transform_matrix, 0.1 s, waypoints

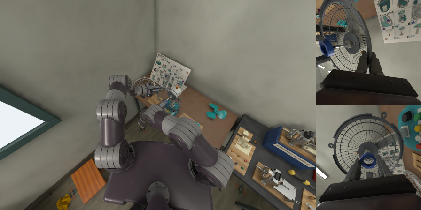R 481 16 214, 81 -58 -2, 14 23 -96, 46. L 593 60 256, 39 -90 -21, 89 32 32, 13. Base. Camera 13 11 904, 54 6 -84, 12 -99 0
right matrix: -0.565 0.138 0.814 0.481 -0.781 0.229 -0.581 0.016 -0.266 -0.964 -0.022 0.214; gripper: 0.046
left matrix: 0.218 0.893 0.394 0.593 0.309 0.320 -0.896 0.060 -0.926 0.317 -0.206 0.256; gripper: 0.013
base: 0.000 0.000 0.000

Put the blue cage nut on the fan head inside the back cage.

right matrix: -0.559 0.145 0.816 0.520 -0.786 0.220 -0.577 -0.010 -0.263 -0.965 -0.009 0.217; gripper: 0.036
left matrix: 0.216 0.893 0.394 0.593 0.305 0.321 -0.896 0.059 -0.927 0.314 -0.203 0.256; gripper: 0.000
base: 0.000 0.000 0.001
